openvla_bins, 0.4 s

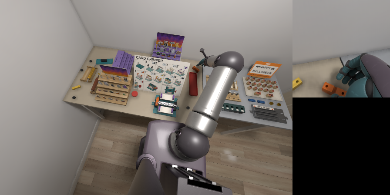R 481 -305 991, -26 12 96, 77 -58 28, 28, tips 15 25 124, 21 69 126, 4 68 125, -12 69 122, -28 71 109. Base. Camera 880, 0 -43 -90

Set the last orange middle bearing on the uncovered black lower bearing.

128 131 137 128 128 128 75 128 128 128 128 128 128 128 128 128 128 128 128 128 128 128 128 128 128
